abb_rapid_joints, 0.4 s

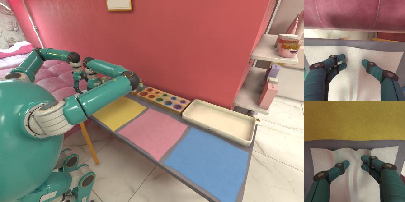R joints 127 44 -68 114 100 -95 -82, 411 3 17, -1 1 -100, -100 -1 1, 27, tips 0 -20 145, 12 24 147, -12 24 147. L joints 126 81 -74 129 -74 89 77, 416 181 18, -1 -1 -100, 100 -1 -1, 37, tips 0 26 146, 12 -29 147, -12 -26 147. Torso joints 252. Base. Camera 14 -749 503, 65 52 -55, 61 -79 -2
T_ROB_R: MoveAbsJ [126.7,44.4,-68.5,113.7,99.8,-95.3,-82.0], vmax, fine, tool0;
T_ROB_R: g_MoveTo 27.2;
T_ROB_R: Set_thumb [0.0,-20.1,145.3];
T_ROB_R: Set_index [11.5,24.0,146.5];
T_ROB_R: Set_middle [-11.5,24.2,146.8];
T_ROB_L: MoveAbsJ [125.9,81.3,-74.2,129.4,-74.5,88.5,76.6], vmax, fine, tool0;
T_ROB_L: g_MoveTo 36.6;
T_ROB_L: Set_thumb [0.0,26.1,145.8];
T_ROB_L: Set_index [11.5,-29.4,147.0];
T_ROB_L: Set_middle [-11.5,-25.7,146.8];
Set_torso [251.8];
Set_base [0.0,0.0,0.0];

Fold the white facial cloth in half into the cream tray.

T_ROB_R: MoveAbsJ [126.5,44.3,-68.8,113.6,99.2,-95.2,-82.0], vmax, fine, tool0;
T_ROB_R: g_MoveTo 19.4;
T_ROB_R: Set_thumb [0.0,-14.2,145.3];
T_ROB_R: Set_index [11.5,22.7,146.8];
T_ROB_R: Set_middle [-11.5,22.2,146.8];
T_ROB_L: MoveAbsJ [125.6,81.3,-74.4,129.5,-75.0,88.1,76.5], vmax, fine, tool0;
T_ROB_L: g_MoveTo 15.9;
T_ROB_L: Set_thumb [0.0,19.2,145.9];
T_ROB_L: Set_index [11.5,-28.4,146.8];
T_ROB_L: Set_middle [-11.5,-16.2,146.9];
Set_base [0.1,0.0,0.0];
